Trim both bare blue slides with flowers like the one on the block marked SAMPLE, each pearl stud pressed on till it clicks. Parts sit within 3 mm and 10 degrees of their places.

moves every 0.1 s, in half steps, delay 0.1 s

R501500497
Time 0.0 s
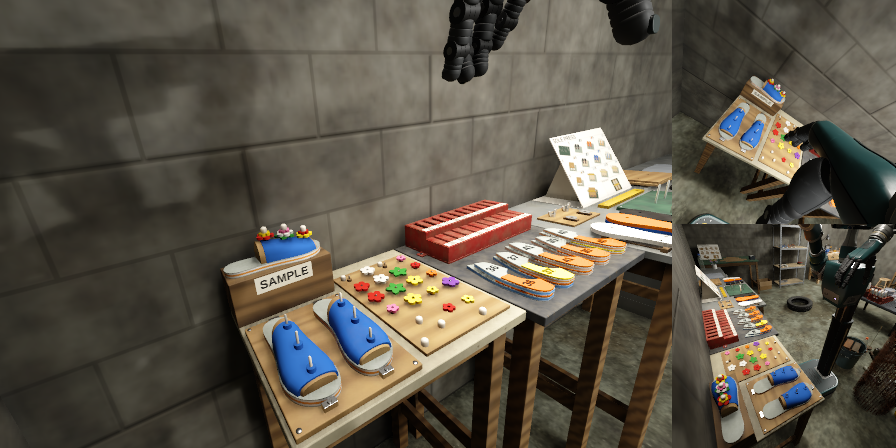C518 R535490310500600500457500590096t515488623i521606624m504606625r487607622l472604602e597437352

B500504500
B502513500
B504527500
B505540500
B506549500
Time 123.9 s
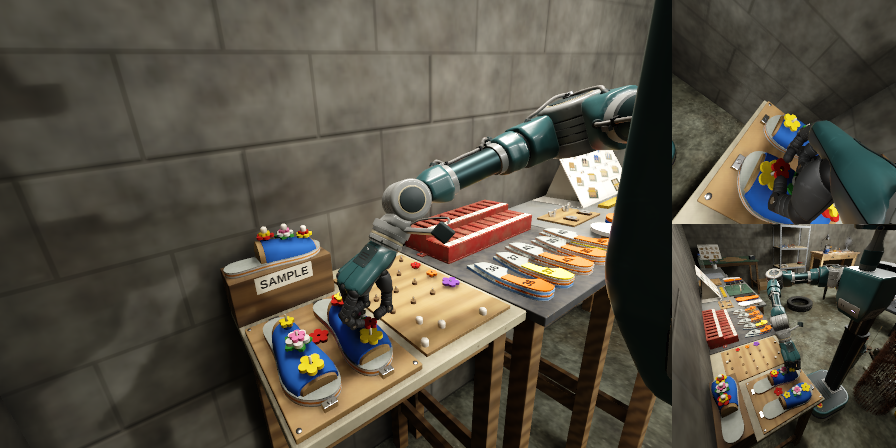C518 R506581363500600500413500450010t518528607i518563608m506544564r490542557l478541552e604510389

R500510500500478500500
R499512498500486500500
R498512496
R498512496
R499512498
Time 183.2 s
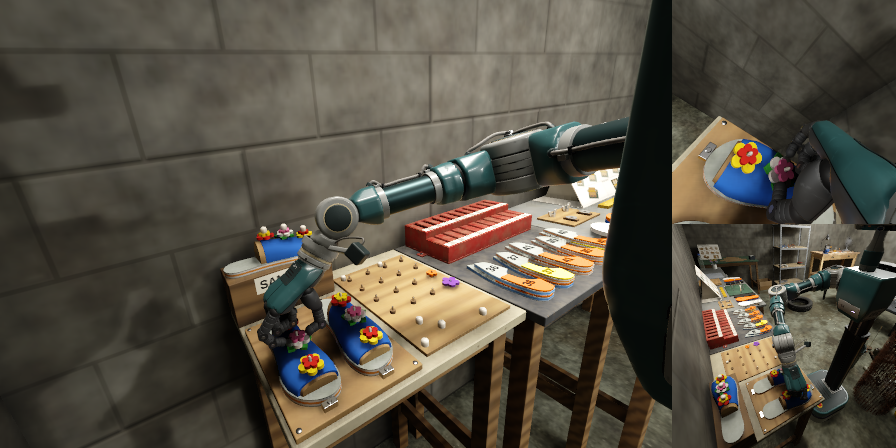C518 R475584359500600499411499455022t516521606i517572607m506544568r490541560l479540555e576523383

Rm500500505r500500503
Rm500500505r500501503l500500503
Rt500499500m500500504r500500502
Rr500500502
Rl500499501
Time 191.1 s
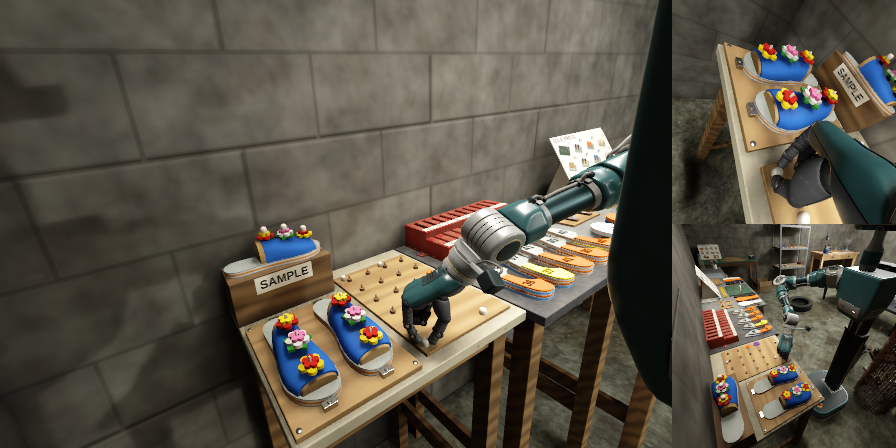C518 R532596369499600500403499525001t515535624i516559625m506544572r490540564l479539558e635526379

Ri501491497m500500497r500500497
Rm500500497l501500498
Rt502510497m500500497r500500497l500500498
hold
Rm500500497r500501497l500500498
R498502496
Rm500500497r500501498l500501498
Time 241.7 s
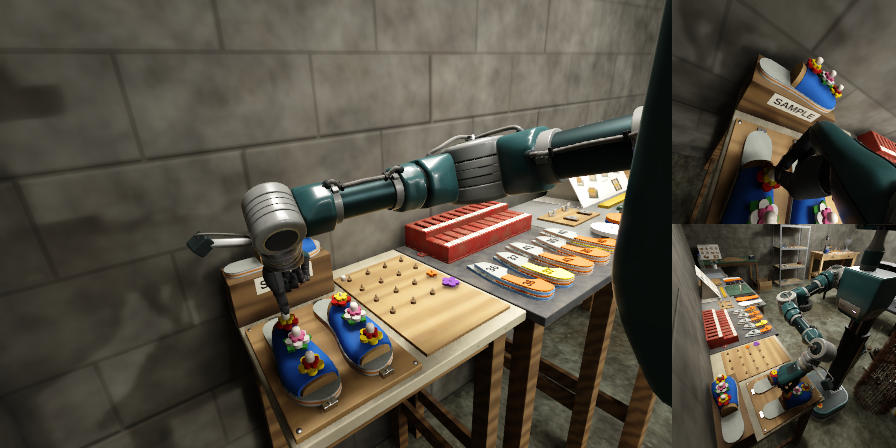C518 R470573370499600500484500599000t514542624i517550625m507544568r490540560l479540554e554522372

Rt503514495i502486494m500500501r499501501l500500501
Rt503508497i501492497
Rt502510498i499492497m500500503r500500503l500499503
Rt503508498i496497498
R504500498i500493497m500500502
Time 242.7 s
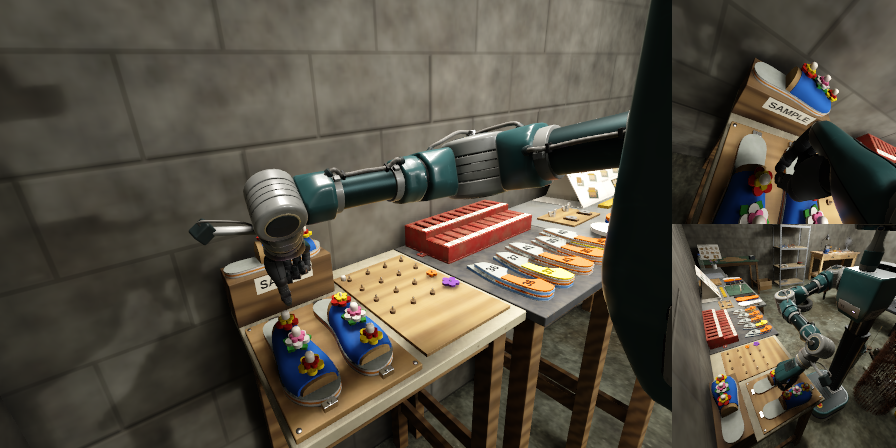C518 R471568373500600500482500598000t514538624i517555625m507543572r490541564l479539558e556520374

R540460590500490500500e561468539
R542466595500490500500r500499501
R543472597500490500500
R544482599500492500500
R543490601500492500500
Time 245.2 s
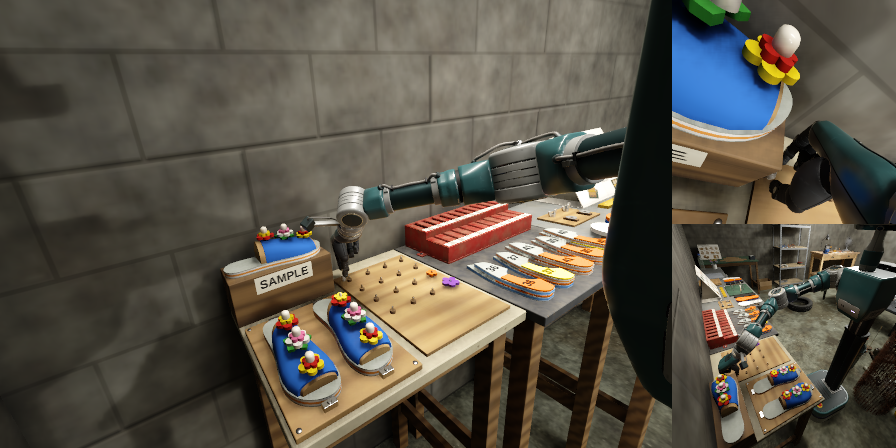C518 R496591437499600499477500597012t515528624i515566625m507544574r490540566l479539560e579527383

R501516497
R498512496
R498508496
R499506498
hold
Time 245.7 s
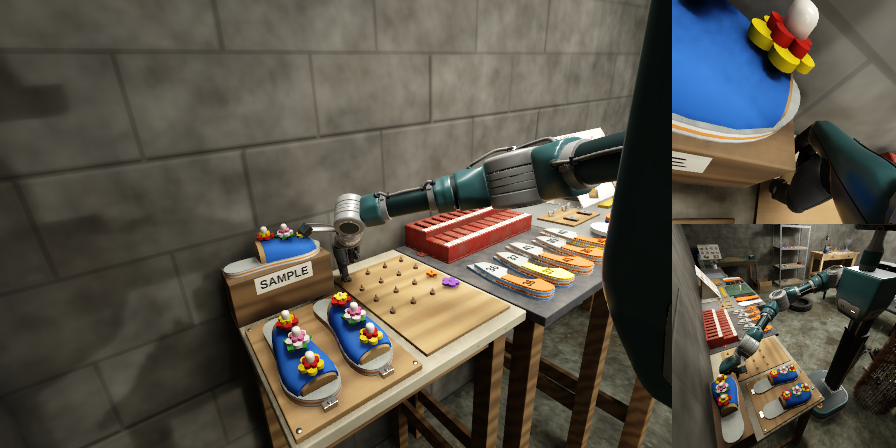C518 R495595436499600500484500599012t515528624i515566625m507544574r490540566l479539560e577529381

hold
hold
Rt500505500i500495500
hold
hold
Rt500504500i500495500
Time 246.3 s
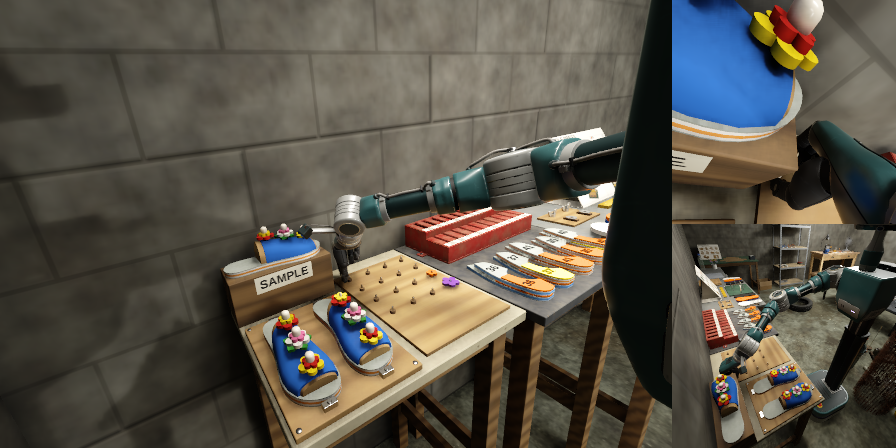C518 R495596437499600500484500599006t515532624i515562625m507544574r490540566l479539560e577530381

Rt500503500i500495500
Rt500504500i501495500
Rt501502499i501497499
Rt501507498i501493497m500499498r500501498l500500498
Rt501511496i502489495m500500497r500500497
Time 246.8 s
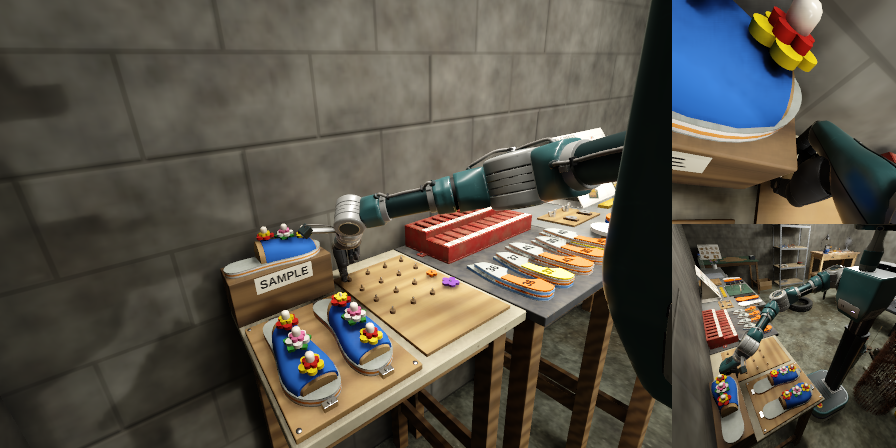C518 R495595437499600500484500599003t515533625i516559626m507544574r490540566l479539560e577529381

Rl501500497
Rt501512497i502490497m500500497r500500497
Rt501511497m500500497r500500497l501501497
Ri501490497m500500497
Rm500500497r500500497l500500498
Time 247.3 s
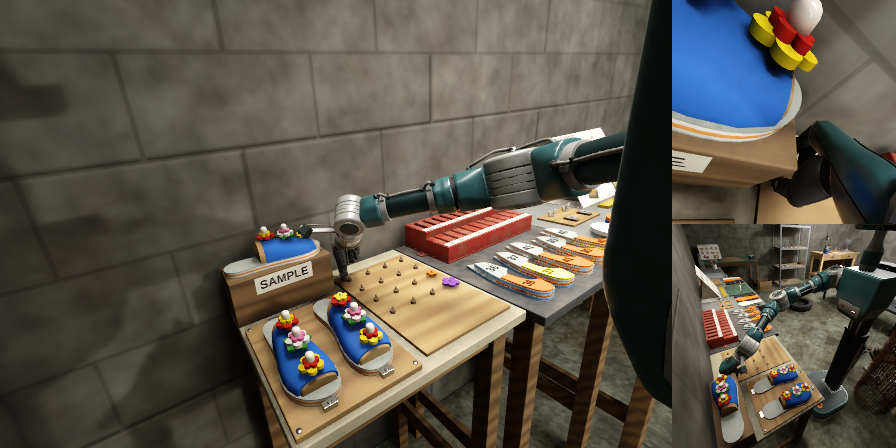C518 R495595437499600500484500599001t515535624i516558625m507544569r490540561l479540555e577529381

Rm500500497l500500498
R501494497
R500486496m500500497r500501498l500501498
R499476498
R499470498
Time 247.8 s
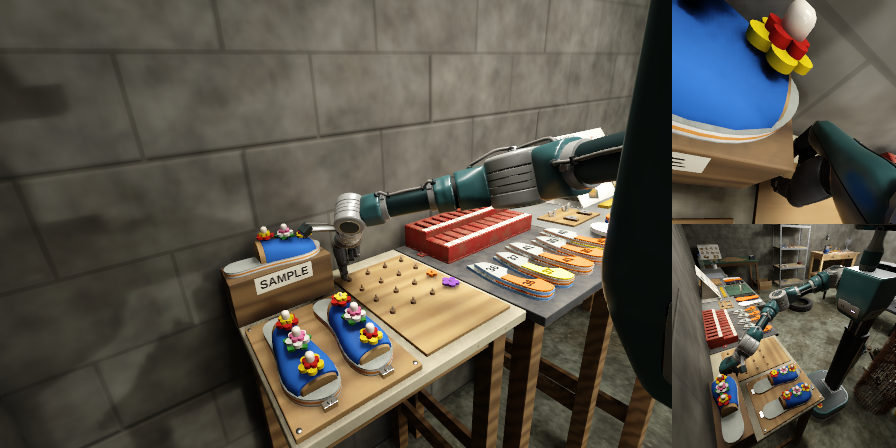C518 R495594437499600500484500599001t515535624i516558625m507544565r490540558l479540553e577529381

R499454494500498500500m500501498r500501499l500501499
R503432483500496500500
R505412467500494500500e529458520
R506404449500492500500r499501499e533454520
R503412429500492500500e533460516
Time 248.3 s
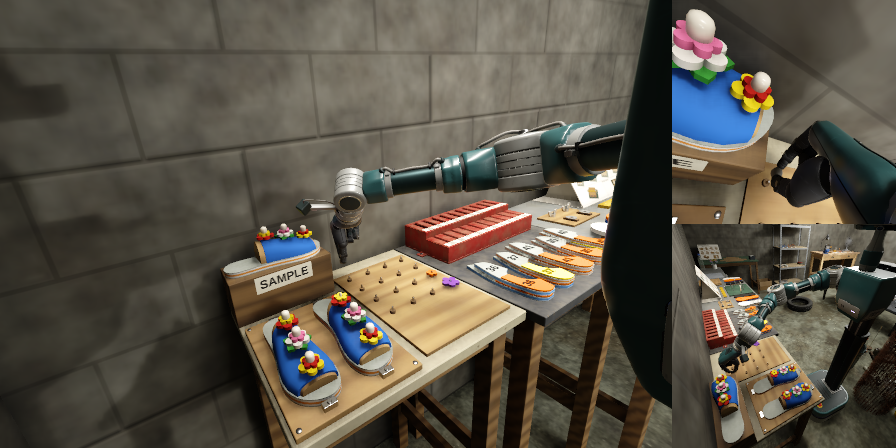C518 R496578433499600500481500598002t515535624i516558625m507545563r490542557l478542552e582523385

R502428411500492500500
R499448398499490498500
R495466389497490499500
R493484385497492499500e496498500
R492500383499492498500e490504498
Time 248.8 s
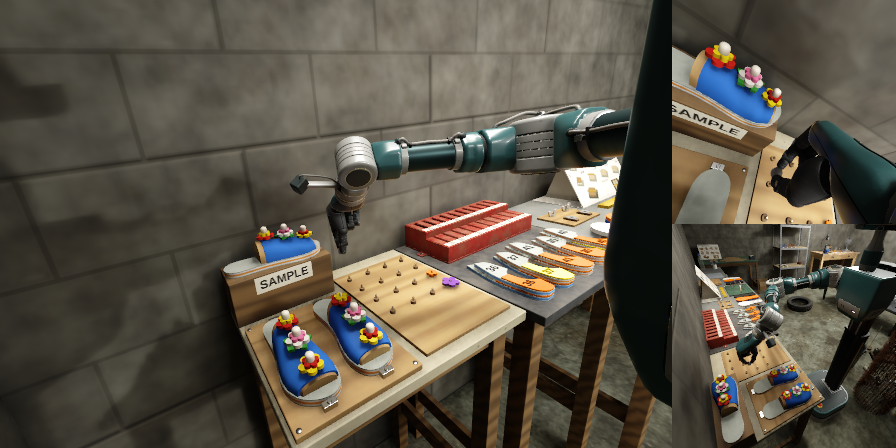C518 R497564409499600500474499596002t515535624i516558625m507545563r490542556l478542551e588517387

R492512388499490498500e482512495
R492522397497492499500e482520493
R494528422497494499500
R496534451499496498500
R497530479
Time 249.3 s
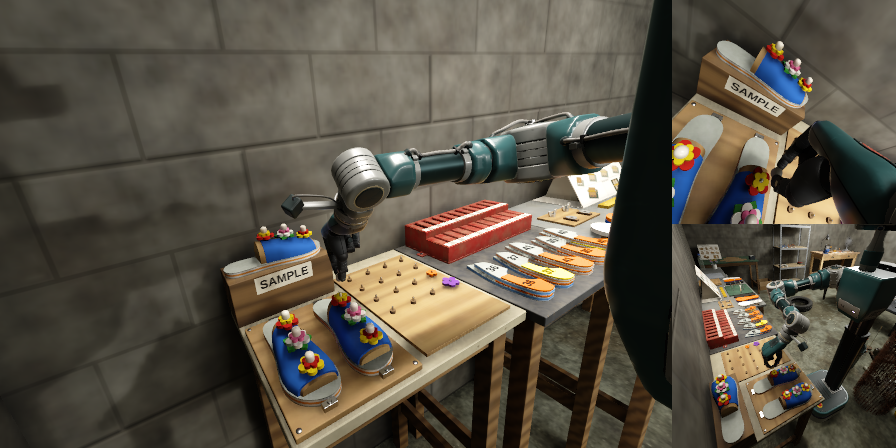C518 R495568386499600500467500595002t515535624i516558625m507545563r490542556l478542551e585520386

R499516492
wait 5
R498498496
hold
hold
R497502497
R497506497
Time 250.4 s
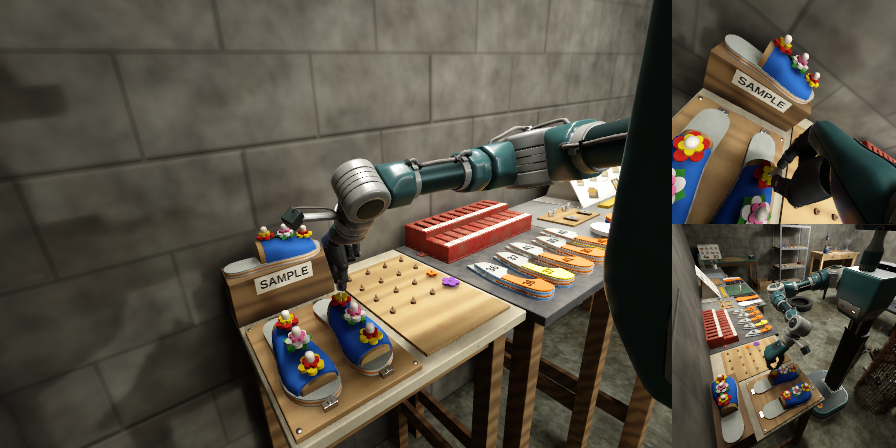C518 R495571384500600500467500594002t515535624i516558625m507545563r490542556l478542551e584522385

R497510499
R497512499
R499512498
R499512498
R499510498
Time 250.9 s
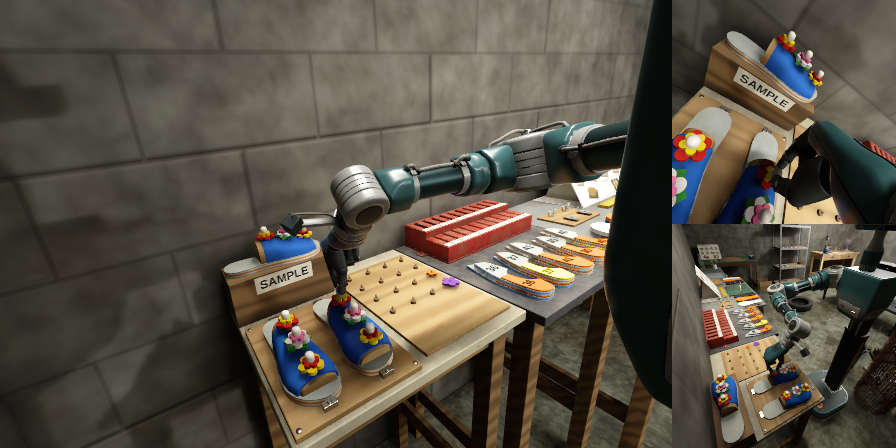C518 R495573384500600500467500594002t515535624i516558625m507545563r490542556l478542551e584523385

hold
R498502496
hold
hold
R498500496
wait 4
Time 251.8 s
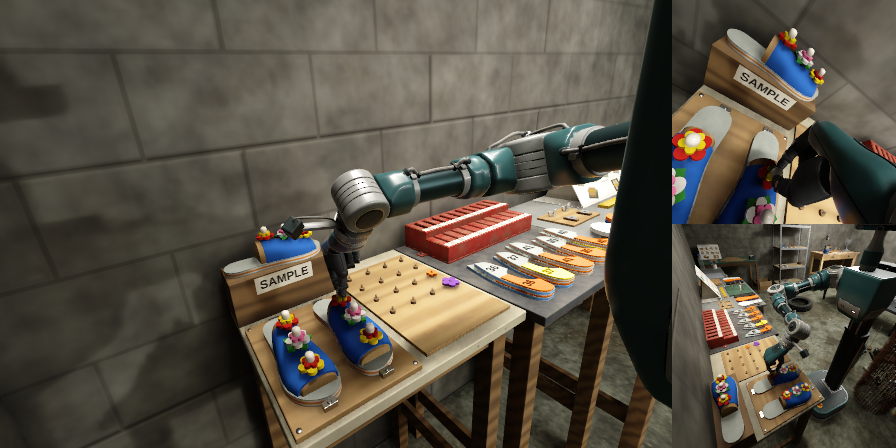C518 R495575384500600500467500594002t515535624i516558625m507545563r490542556l478542551e584524385

hold
Rt503518493i503483493m500500501
R498506496t505529486i506472486r500500501
R498512496t506536481i507465480r500501500
R499516498
R499520498500500500500m500500499
R501524497i507465480
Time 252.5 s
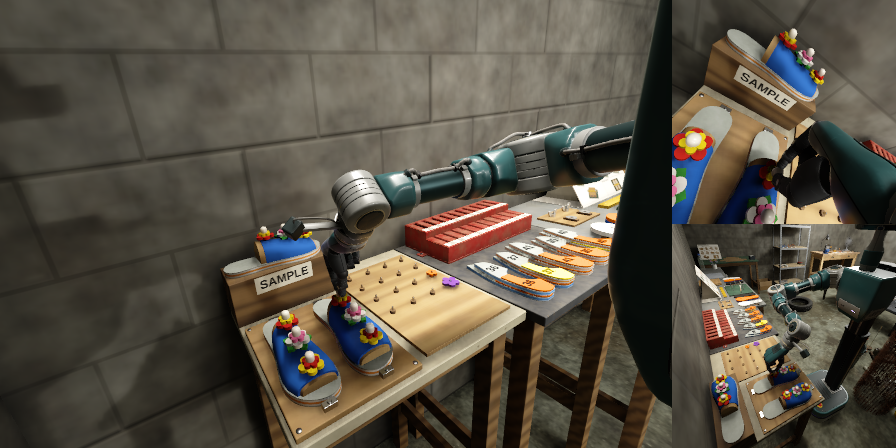C518 R495575384499600500467500594000t514537623i516558625m507545564r490543557l478542551e584524385

R499528498t506534482r500500499
R499528498
R499500498499500498500
hold
hold
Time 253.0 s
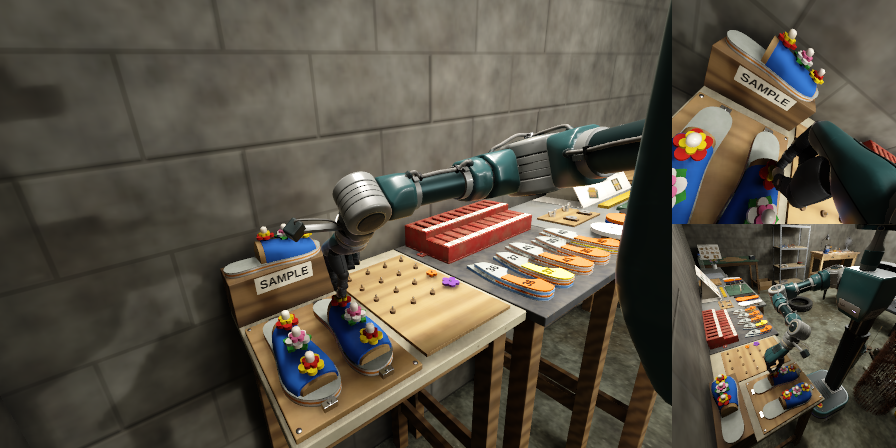C518 R495575384499600500467499594000t514537623i516557625m507545563r490543556l478542551e584525385

Rt506528486i505475485
Rt505522490i504478488m500500501
Rt504516493i503482491r500500501
R500508496t504514495i503485493m500500502l500499501
R500502496t503505498i501494497r500499502
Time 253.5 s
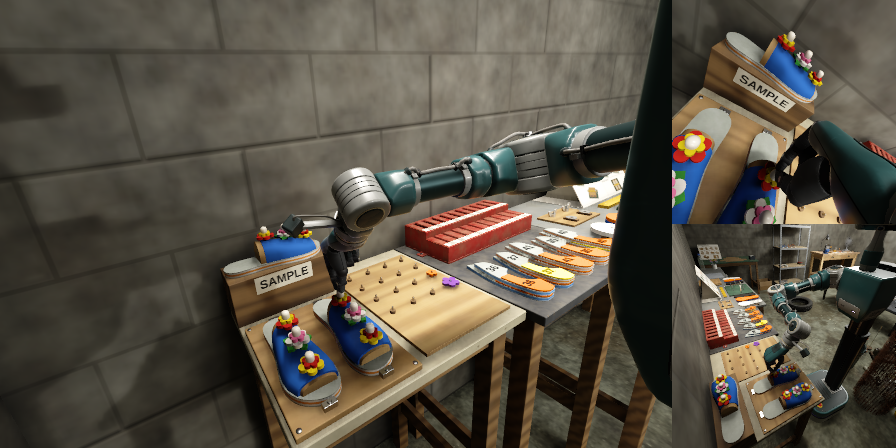C518 R494574385499600500467499594000t513541622i517553624m507545563r490543556l478542551e584524385

R500498496t501494502i496506501m499498508r500498506l501498505
Rt501488503i492514502m499500507r500497506l501499504
R504494498t501487503i494513502m499500506r500499507
R501486497i498508501m500499504l500500502
R500470496i499502500m500499503r500500502
